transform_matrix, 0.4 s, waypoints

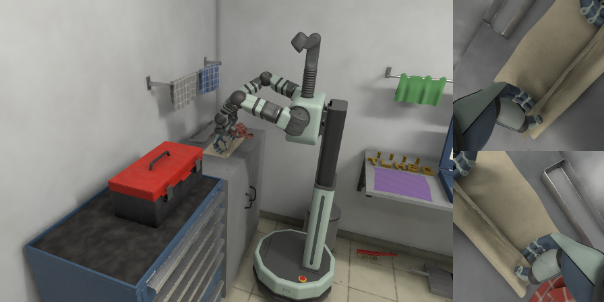R 493 -171 931, -58 0 -82, 82 1 -58, 25, tips 12 21 104, 18 59 106, 3 58 105, -11 56 102. L 493 28 931, -58 1 -82, -82 0 58, 20, tips 12 -22 105, 18 -56 106, 4 -54 105, -11 -57 102. Base. Camera -88 1589 1734, 31 -85 -44, -94 -35 2
right matrix: -0.005 0.818 -0.576 0.493 1.000 0.008 0.002 -0.171 0.006 -0.576 -0.818 0.931; gripper: 0.025; thumb: 0.012 0.021 0.104; index: 0.018 0.059 0.106; middle: 0.003 0.058 0.105; ring: -0.011 0.056 0.102
left matrix: -0.004 -0.816 -0.578 0.493 -1.000 0.002 0.005 0.028 -0.003 0.578 -0.816 0.931; gripper: 0.020; thumb: 0.012 -0.022 0.105; index: 0.018 -0.056 0.106; middle: 0.004 -0.054 0.105; ring: -0.011 -0.057 0.102
base: 0.000 0.000 0.000

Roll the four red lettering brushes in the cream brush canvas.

right matrix: -0.006 0.818 -0.575 0.496 1.000 0.008 0.002 -0.171 0.006 -0.575 -0.818 0.930; thumb: 0.013 0.021 0.104; ring: -0.010 0.058 0.102
left matrix: -0.004 -0.816 -0.578 0.496 -1.000 0.002 0.005 0.027 -0.003 0.578 -0.816 0.930; gripper: 0.024; thumb: 0.012 -0.020 0.105; index: 0.017 -0.058 0.105; middle: 0.003 -0.058 0.105; ring: -0.010 -0.058 0.102
